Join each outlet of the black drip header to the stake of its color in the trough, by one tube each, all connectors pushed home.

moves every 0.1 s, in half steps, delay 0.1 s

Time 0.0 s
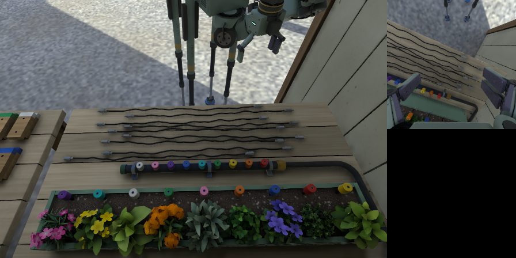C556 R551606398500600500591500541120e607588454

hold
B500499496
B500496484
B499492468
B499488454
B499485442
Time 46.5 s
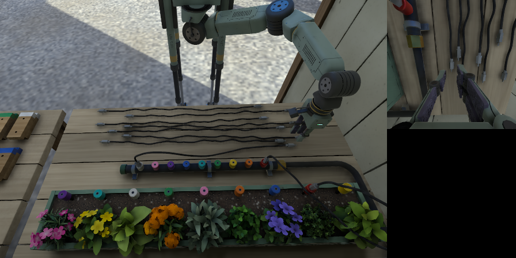C556 R595657350500600500501500600024e577595439

R518572498
R504556494
R499532490
R499512485
R499502484
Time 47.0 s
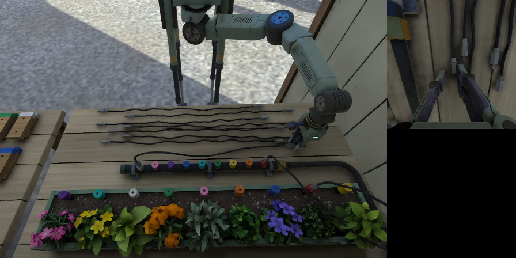C556 R598672349500600500502500600024e579604437

R499504485
R499508492
R497510499
R486512503
R474510505
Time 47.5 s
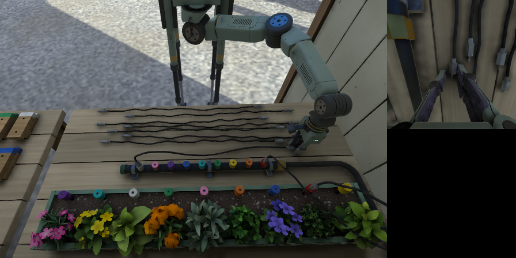C556 R597673347500600500502500600024e578606435

R470502504
R469500502
R481500500
hold
hold
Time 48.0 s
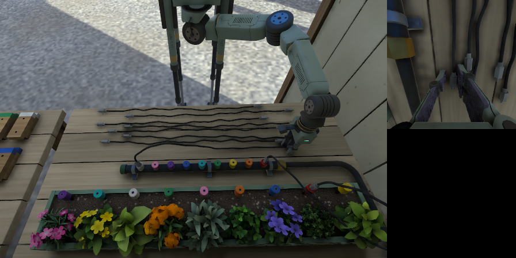C556 R591674347500600500502500600024e579604437

hold
hold
hold
hold
hold
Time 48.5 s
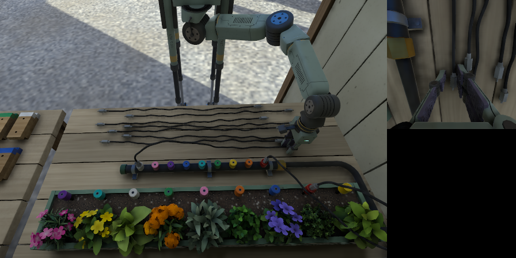C556 R591674347500600500502500600024e579604437

hold
hold
hold
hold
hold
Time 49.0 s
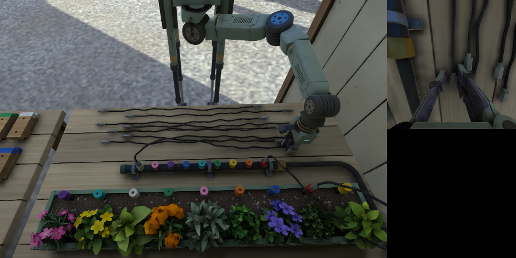C556 R591674347500600500502500600024e579604437

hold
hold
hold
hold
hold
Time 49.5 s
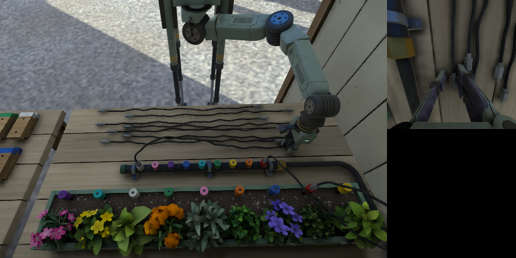C556 R591674347500600500502500600024e579604437

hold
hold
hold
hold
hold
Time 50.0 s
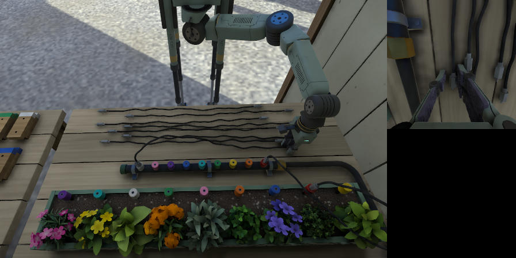C556 R591674347500600500502500600024e579604437

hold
R500500500500500500476
hold
hold
hold
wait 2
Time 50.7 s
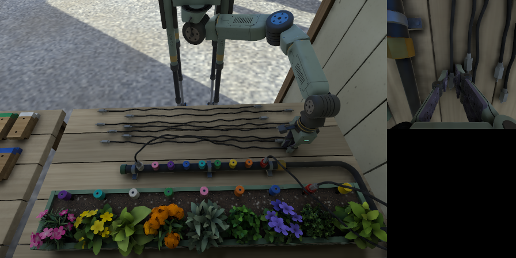C556 R591674347500600500502500600015e579604437

hold
hold
R498492501
R496474499
R489450499498498507500
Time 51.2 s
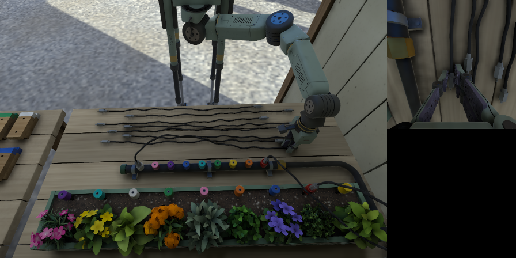C556 R591673347500600500502500600014e579604437

R478426497495496516500
R466410499494494527500
R454404496495492540500
R450406496495488546500
R449410494496486550500
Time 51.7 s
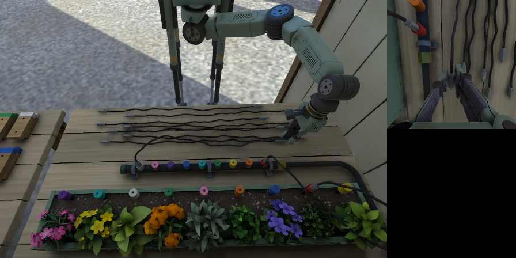C556 R583654347482598495497504600014e578599438

R447416493500488551500
R442420492503490552500
R437418490505492551500e485506474
R431416490504492549500
R422414488505492551500
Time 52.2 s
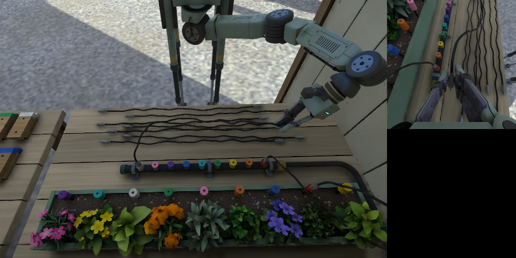C556 R569630345441580491485500599014e576601434

R417416486507490552500
R409418482511490551500
R400418479513488551500
R395420476512486549500e509516508
R394426475514484546500
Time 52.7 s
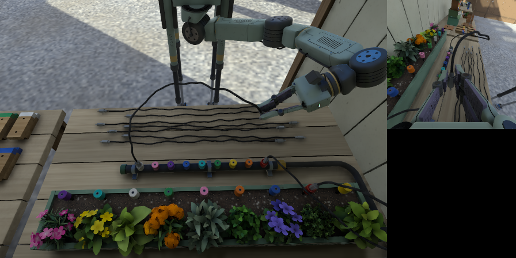C556 R545607340412547489479485597014e575604431

R387432471515484545500
R383440466517482543500
R382450462517478538500e507516502
R380458458520476535500e503510501
R380472456521472531500e499502498
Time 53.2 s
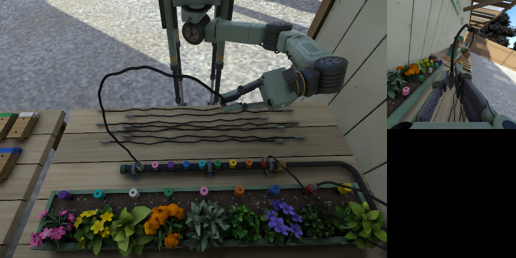C556 R516590332403513478475462589014e577609432

R387486454518470523500e496496495
R391496452518466515500
R401510451516464509500
R405524450514462504500
R418536450511460496500
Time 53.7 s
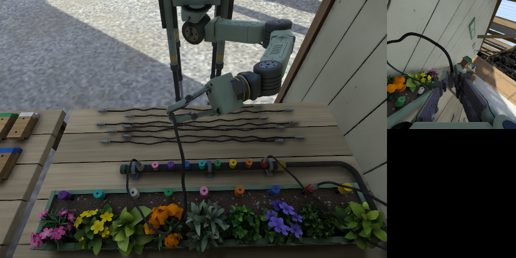C556 R486586320411500454462442572014e575605429

R424548452507456489500
R431558454502454482500
R443568456492460475500
R449582454474468467500
R451594455464478462500
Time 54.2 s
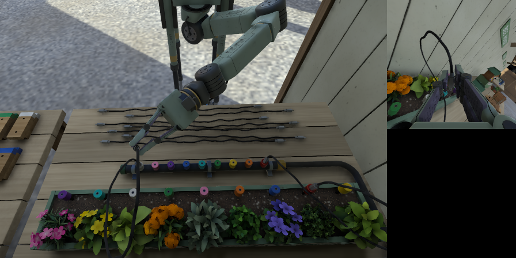C556 R466599307435510425433446551014e562585424

R461594465462484462500e464548438
R468584475463490464500
R477572482468494467500
R482556489474496473500
R487544492483498482500
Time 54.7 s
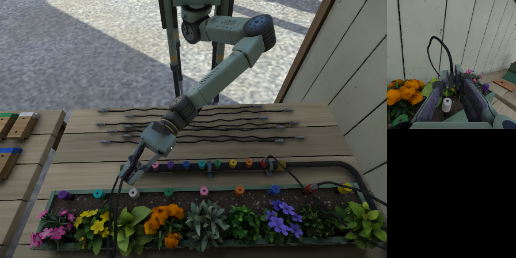C556 R456621298448502415415488552014e552595410

R492532494492500490500
R496520495
R499508498
hold
hold
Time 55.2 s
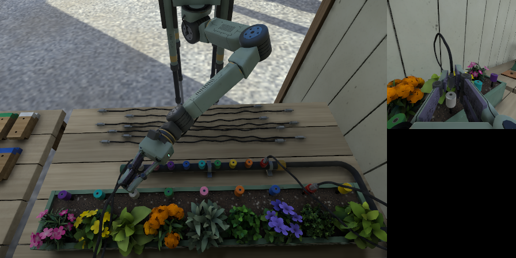C556 R454628296448500414414500552014e550600406

R500500500
hold
R500504500501500504500
R501508497505500509500
R503514497506500511500
R503518497
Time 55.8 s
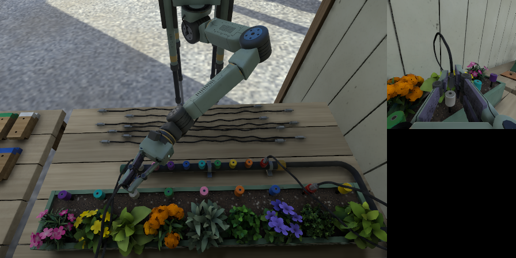C556 R454629296448500414414497552014e550602406

R500520500501500502500
R501520502
R501522502
R501528502
R500534500
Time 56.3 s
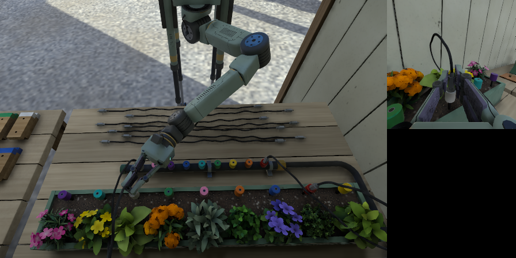C556 R455632296448499414415493551014e552607405

R500540500
R500546500
R500554500
R499556498
R499554498
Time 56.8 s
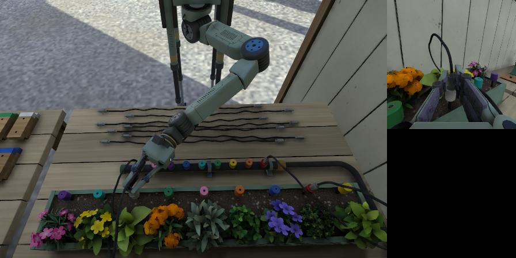C556 R455633296449495414414494551014e552612404

R499542498
R499530498
R499516498
R500504500
R500496500
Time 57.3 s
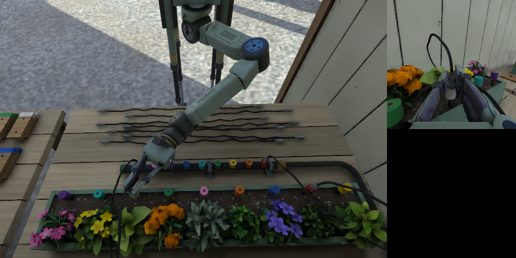C556 R455635296449497414415494552014e552610405

hold
R500496500
hold
hold
R500500500
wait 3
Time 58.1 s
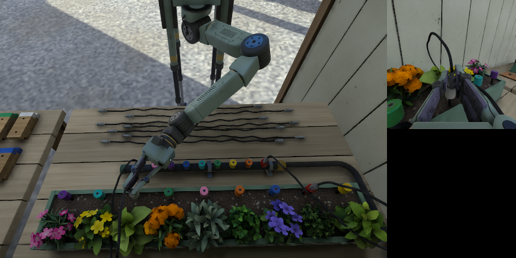C556 R455635296448500414415493552014e552607405

R500500500500500500510
hold
hold
hold
R501496504
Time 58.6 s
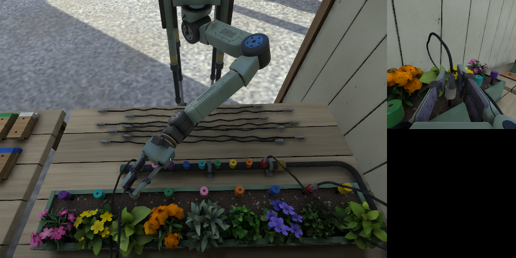C556 R455634296448500414415493552024e552607405

R510482516
R518462528
R524440538500502500500
R529418547497506499500
R536398549496516493500
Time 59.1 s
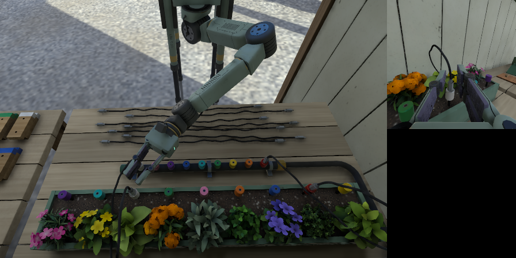C556 R459624303447500415415494552024e556600410

R543386551494524487500
R553390552494526477500
R564404552496526470500
R575424553499524465500
R588442555500524462500
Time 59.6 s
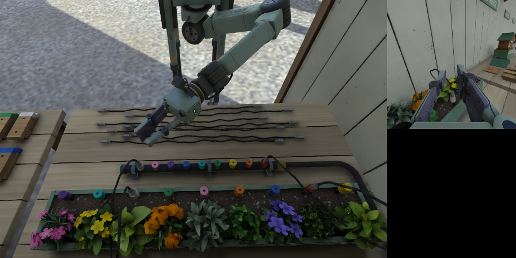C556 R473597317432509427428511569024e569588431

R596464558501522460500
R604482558505520458500
R606498557509520459500e524510547
R612514557511520458500e521516537
R621528558512518456500e520522529
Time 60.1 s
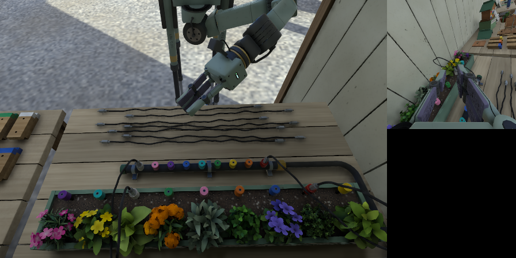C556 R496591331428535440448529580024e578588448

R622538556514518455500e516516522
R621550552517516456500
R620560550519516458500e506506511
R619566546521514457500e504510505
R615572541521512457500
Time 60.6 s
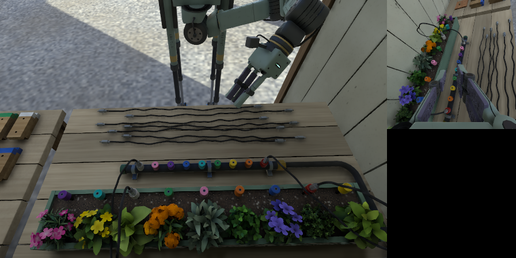C556 R528602347441569458474534591024e582591455

R613578535523512456500e501504496
R612586532526512457500e502512487
R610594524526510457500e499508484
R606598519526508457500
R594592510524506460500
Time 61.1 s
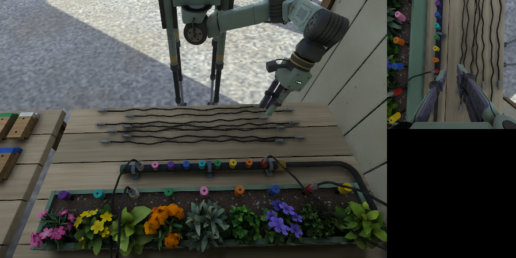C556 R560625356472594481496518598024e582593454

R584588503525504462500
R566578497520502466500
R555568494516500473500
R540550493508500487500
R525536494503500495500
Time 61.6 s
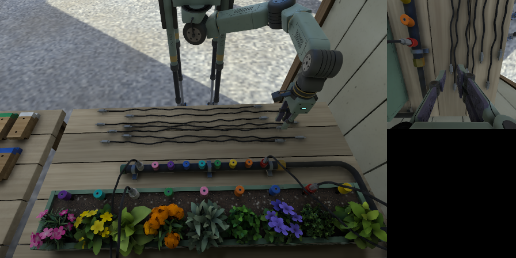C556 R578645357499600500501500600024e580594447

R516522497
R508510497
hold
hold
R500528500
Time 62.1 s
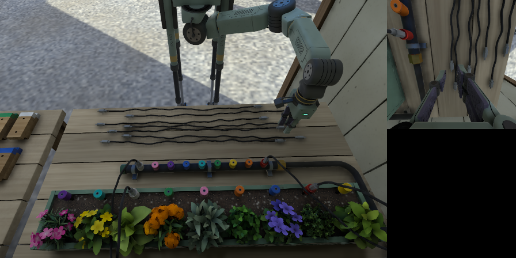C556 R581649356500600500501500600024e580597446

R502556499
R502576499
R501578497
R501570497
R499554496
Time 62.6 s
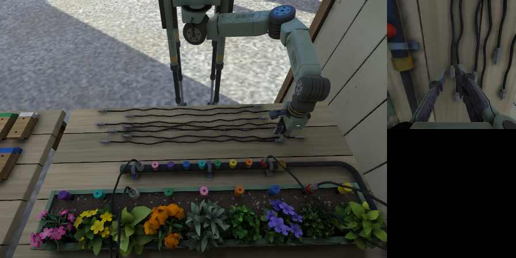C556 R582666355500600500501500600024e583604446

R499534492
R500516487
R499504485
R499504485
R499508492
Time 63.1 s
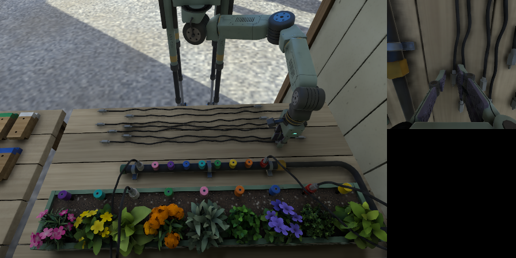C556 R582672353500600500501500600024e583608443

R501512497
R501510502
R499508504
hold
hold
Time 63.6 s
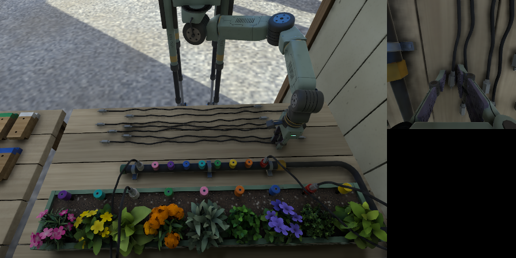C556 R581674353500600500501500600024e583609443

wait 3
R498502501
hold
hold
R498502501
hold
R498502501500500500476
hold
hold
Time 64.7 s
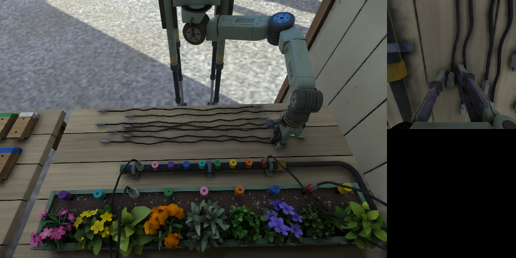C556 R581674353500600500501500600023e583609443

hold
hold
hold
hold
hold
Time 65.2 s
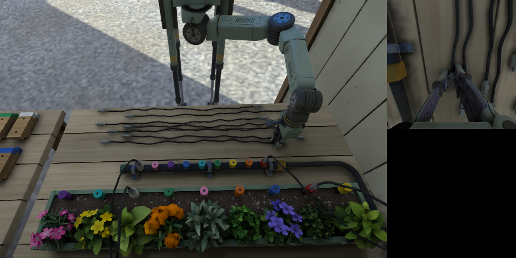C556 R581674353500600500501500600014e583609443

R500496500
R498480501
R493460504501502504500
R482438510504510513500
R472422516510516524500
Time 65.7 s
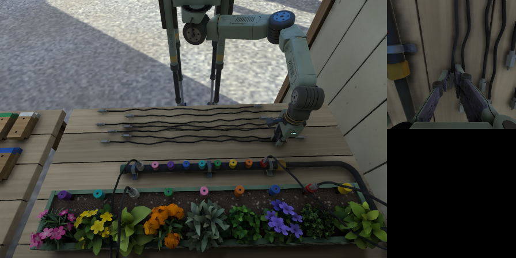C556 R580670353499600500502500600014e582607444

R460414520512516536500
R449412524513512544500
R432412525514502548500
R413410525512492549500
R405418519509480545500e506496517
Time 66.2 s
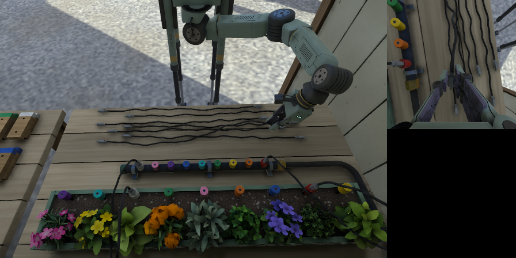C556 R568647359467594511513493599014e581604441

R405430513507468544500
R413448504501460540500
R420466495498454537500
R434482486496452531500
R447494480492452526500
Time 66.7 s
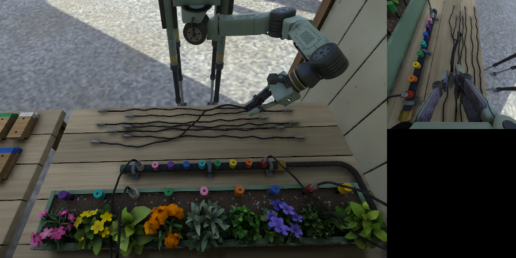C556 R545631361435576498487492599014e585606451

R457504474486450522500
R466512469483450518500e517522570
R478518465481452519500
R485524463480452517500
R490526463478454516500
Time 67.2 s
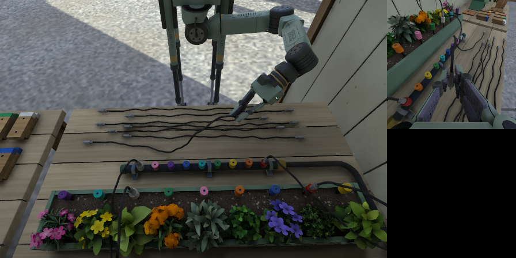C556 R534632354431559459447497585014e590612467

R492526463475456515500
R496526463475458513500
R499528465477460512500
R497528467477464512500
R496526470477468512500
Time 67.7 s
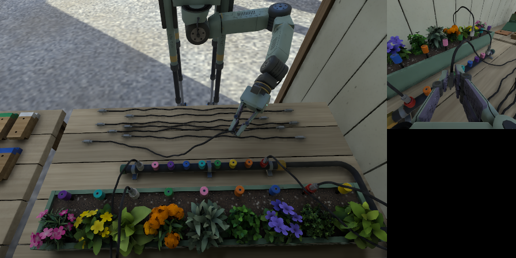C556 R533639344448539424418503558014e591614477

R496526470477470512500e469380458
R497522473477470512500e462392437
R502522474476470510500e476448434
R506522473476470510500e495508441
R502522476478474510500e506546449
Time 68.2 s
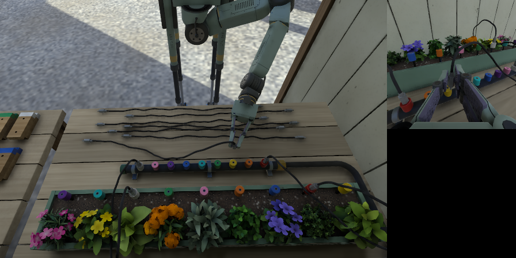C556 R532645336468516407405503533014e584593466

R499520477482476508500e508556455
R497516480487484506500e504546461
R497514480493490504500
R499510485
R497506492
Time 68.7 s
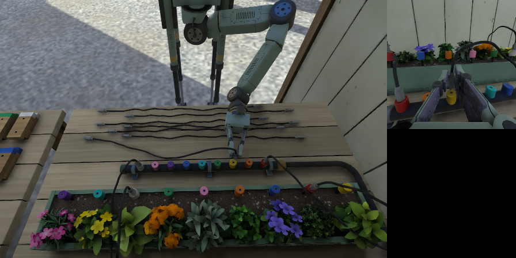C556 R532650330485501401401500515014e586604455

hold
hold
hold
hold
hold
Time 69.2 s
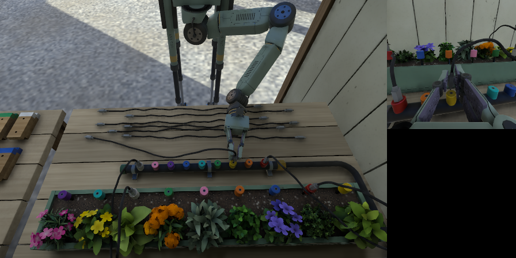C556 R532651329486501401401500514014e585605453

hold
R501502497501500508500
R501508497501500516500
R501514497500500513500
R502518499
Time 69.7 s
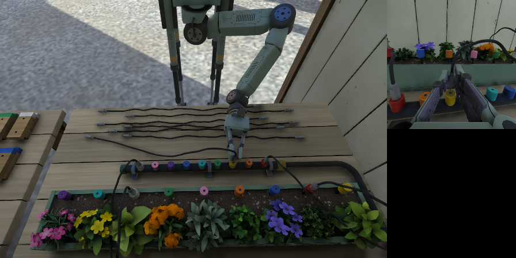C556 R532652329486500401401494514014e586607454

R500520500
R500522500
R500528500
R500538500
R499540498
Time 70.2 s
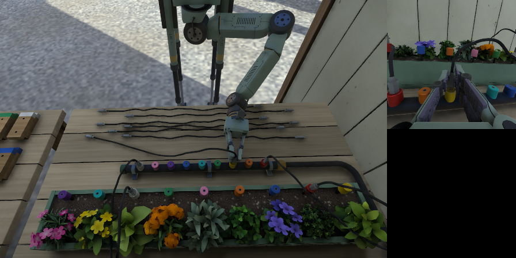C556 R532655329486498401401493514014e587613453

R500546500
R499546498
R500536500
R500526500
R500516500
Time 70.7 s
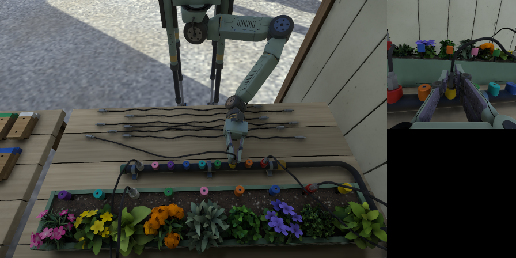C556 R532657329486495401401493514014e587617453

R500506500
R500496500
R500494500
R500494500503500501500
hold
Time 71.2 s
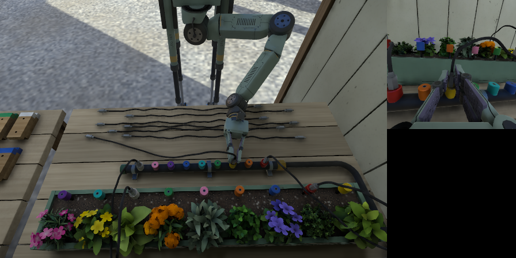C556 R532657329486500401401493514014e587613454

hold
R500498500500500500500
hold
hold
hold
hold
R500500500
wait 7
R500500500500500500510
hold
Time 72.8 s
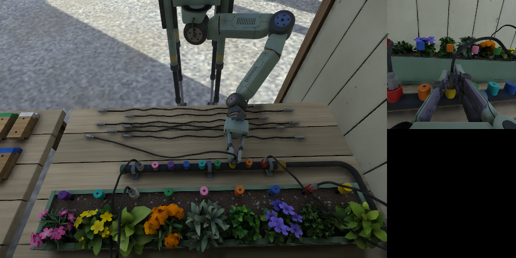C556 R532657328485501401401492514014e587612454

hold
hold
hold
hold
R499498504
R500492513501496502500
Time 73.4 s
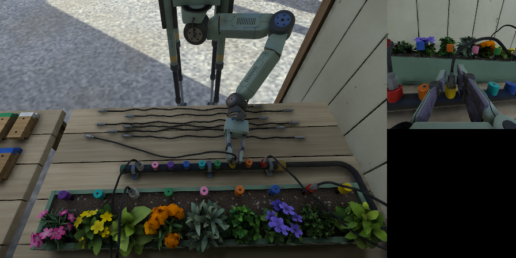C556 R532657328485501401401492514024e587612454

R500488519504490507500
R497488522509480514500
R494488527515472518500
R490492533518466523500
R485492537520464527500
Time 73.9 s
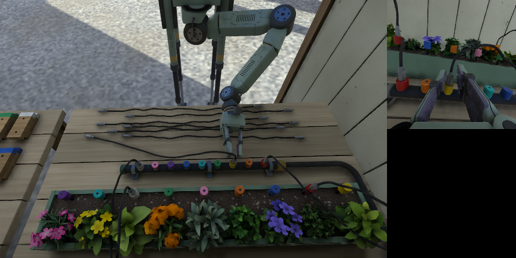C556 R532654334498506400401483500024e586606453

R481494538520462527500
R476492540522462528500
R466492543523462530500e487516456
R457492546524462532500e486530446
R448494547524462534500
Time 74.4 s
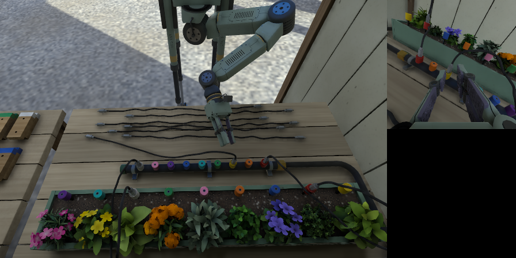C556 R526652345527529408415462463024e581601444

R434492548525464536500e456500420
R420490550523464537500e447498412
R409486550523466537500e433484413
R393486551525468538500e417460416
R383482546525472536500e410458423
